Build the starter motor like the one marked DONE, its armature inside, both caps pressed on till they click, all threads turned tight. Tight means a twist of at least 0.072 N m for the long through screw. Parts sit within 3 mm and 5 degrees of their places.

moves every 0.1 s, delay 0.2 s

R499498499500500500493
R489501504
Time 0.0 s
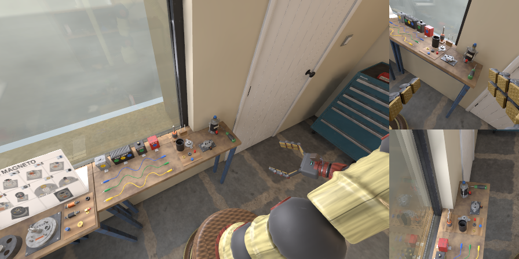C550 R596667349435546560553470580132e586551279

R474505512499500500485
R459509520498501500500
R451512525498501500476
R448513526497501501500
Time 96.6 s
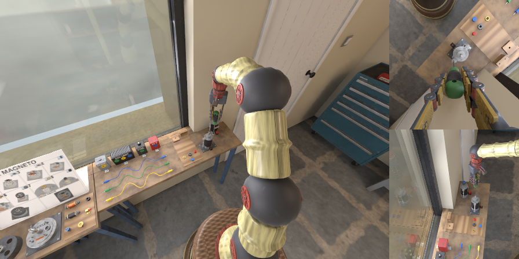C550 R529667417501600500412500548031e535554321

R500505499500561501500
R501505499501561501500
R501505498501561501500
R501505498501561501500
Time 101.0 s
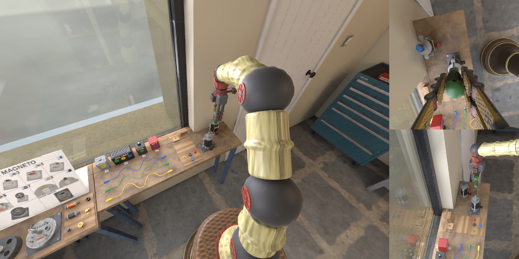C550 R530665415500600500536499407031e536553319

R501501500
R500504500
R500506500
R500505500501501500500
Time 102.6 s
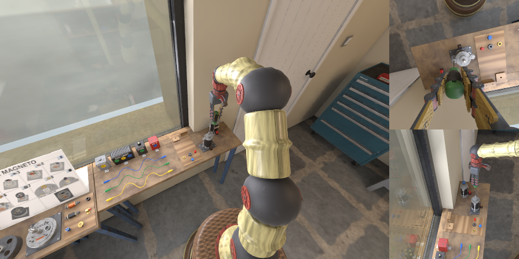C550 R529667417501600501400501492031e536554320

R500505499500560501500
R500505499500560501500
R500505499500561501500
R500505499500561501500
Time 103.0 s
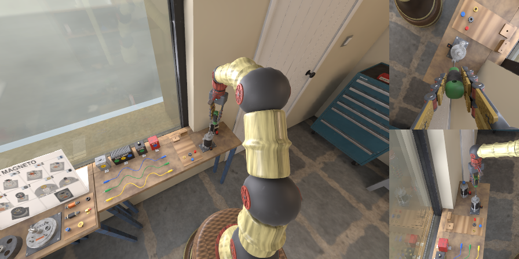C550 R529667417501600500429501571031e535555321

R500505499501560501500
R501505499501560501500
R502505499501560501500
R502505498501560501500
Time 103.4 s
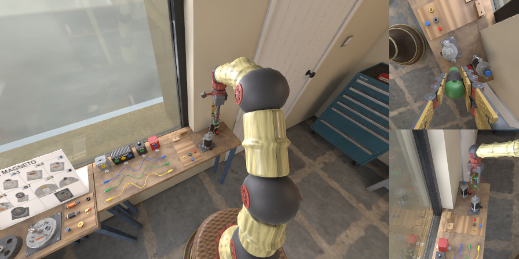C550 R530667418501600499509500600031e535555322

R502505498501560500500
R502505498501559500500
R501505498501549500500
R501505497501535500500
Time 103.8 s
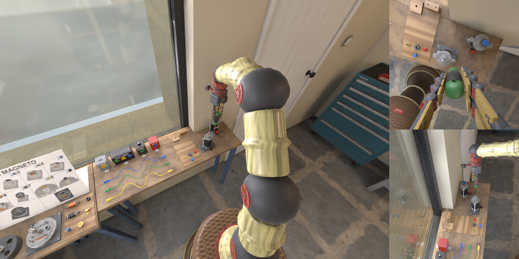C550 R530667418500600499581500558031e536555322

R501505497501519500500
hold
R501505498500502500500
hold
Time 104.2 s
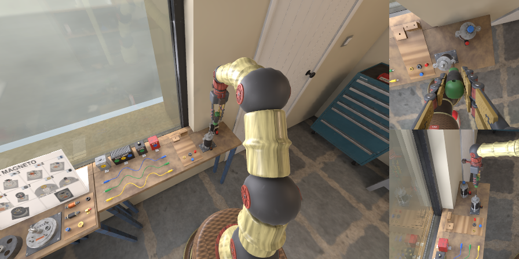C550 R530667418500600500596500529031e536555322

hold
R501498498
R501493498500498500500
R501491498500488500500
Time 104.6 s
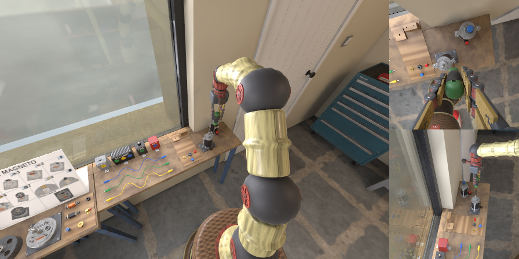C550 R530667417500600500596500528031e536555321

R500493498500475500500
R499497498500460500500
R498498499500448500500
R499498499500442501500
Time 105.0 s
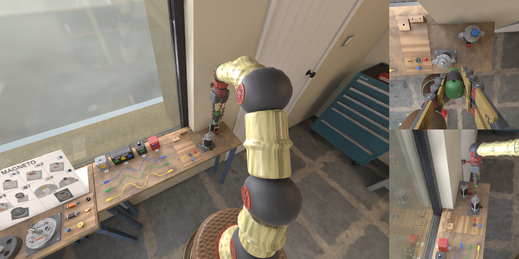C550 R530665417501600500580500559031e536554320

R499498499500441501500
R499498498500441501500
R499498497500440500500
R499499497500440500500
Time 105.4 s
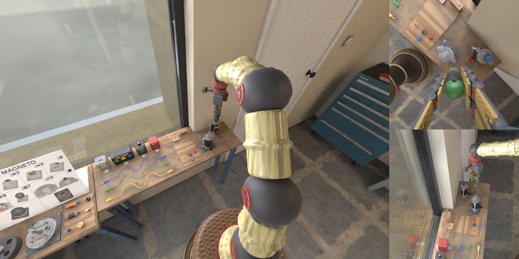C550 R530665417500600500508500600031e536554320

R499499497500441500500
R500499497500441500500
R501498498500440500500
R501498498500440500500
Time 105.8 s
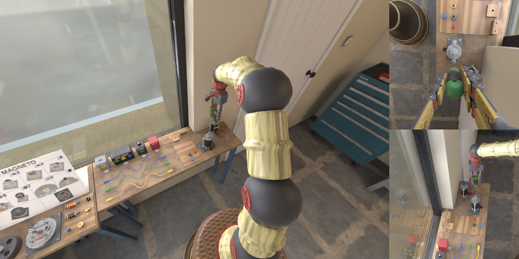C550 R529665416500600500429500570031e536554319

R501498497500441500500
R501498497500441500500
R501498498500441500500
R502498498500440500500
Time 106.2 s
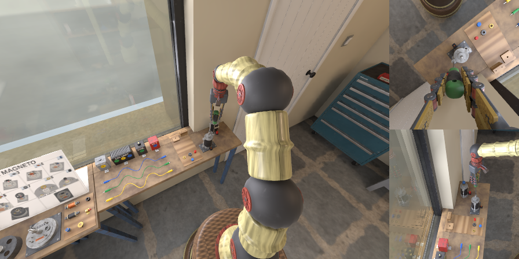C550 R529665415500600500400500490031e536553318

R502498498500440500500
R502498499500441500500
R502498499500441500500
R502498499500440500500
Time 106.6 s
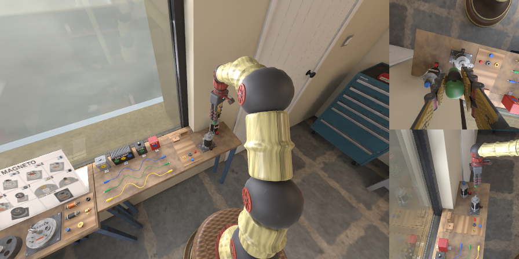C550 R530665415500600500443500418031e536553318

R502498500500442500500
R501498500500453500500
R501498499500466500500
R500498499500481500500
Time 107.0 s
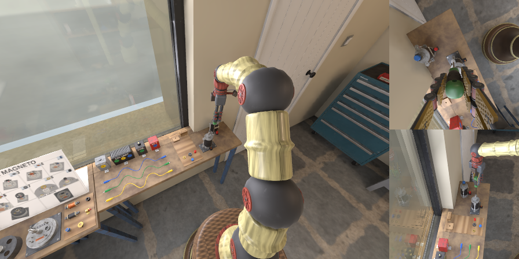C550 R531665416500600500520500402031e536554319

hold
hold
hold
R501502498
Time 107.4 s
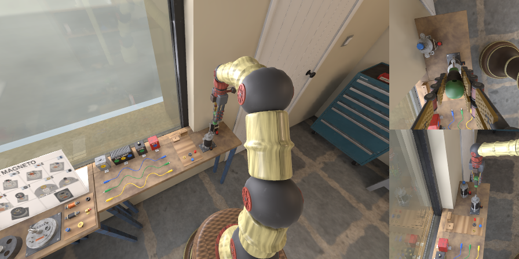C550 R531665416500600500536500407031e536554319

R501505498
R500506499
R500505500500502500500
R500504499500512500500
R500505498500525500500
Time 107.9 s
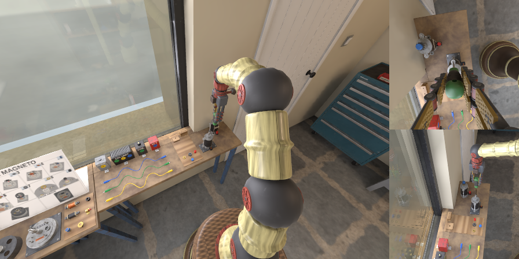C550 R531667416500600500536500407031e536554320

R499505498500540500500
R499505498500553500500
R499505498500559500500
R499505498500560500500
